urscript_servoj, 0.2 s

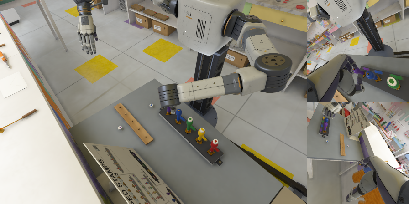R joints -39 117 42 97 129 -55 -32, 540 -319 1112, 0 0 -100, 65 76 0, 96, tips 15 -12 123, 21 106 124, 4 106 125, -13 107 122, -28 104 102. L joints 100 41 -108 85 136 -87 -104, 489 179 988, -2 -1 -100, 78 62 -2, 16, tips 17 -25 107, 17 -69 108, 6 -43 74, -10 -40 66, -21 -39 60. Torso joints 695. Base. Camera 885 500 1638, -42 -48 -77, -71 70 -5
servoj([-0.6727, 2.0386, 0.7284, 1.6969, 2.2516, -0.9552, -0.5568]) # right
rq_move(0) # right
set_thumb([0.015, -0.012, 0.123]) # right
set_index([0.021, 0.106, 0.124]) # right
set_middle([0.004, 0.106, 0.125]) # right
set_ring([-0.013, 0.107, 0.122]) # right
set_little([-0.028, 0.104, 0.102]) # right
servoj([1.7499, 0.7110, -1.8875, 1.4869, 2.3822, -1.5225, -1.8107]) # left
rq_move(212) # left
set_thumb([0.017, -0.025, 0.107]) # left
set_index([0.017, -0.069, 0.108]) # left
set_middle([0.006, -0.043, 0.074]) # left
set_ring([-0.010, -0.040, 0.066]) # left
set_little([-0.021, -0.039, 0.060]) # left
set_torso([0.695])
set_base([0.000, 0.000, 0.0000])

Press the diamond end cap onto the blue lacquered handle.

servoj([1.7429, 0.6433, -1.8705, 1.4971, 2.3873, -1.4426, -1.7063]) # left
rq_move(211) # left
set_little([-0.021, -0.039, 0.059]) # left
set_base([0.000, 0.000, -0.0001])
